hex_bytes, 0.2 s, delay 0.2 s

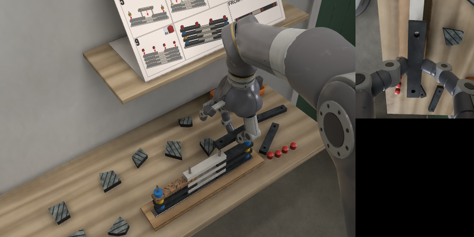R 108 690 614, -1 100 1, -56 -2 83, 15, tips 0 -20 175, 30 97 175, 0 18 177, -30 106 171. Base. Camera 847, -4 72 70, 100 6 0

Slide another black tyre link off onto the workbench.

5CE8147CF7FA7FF6DAFFA800800800800800800800800800800800800800800800
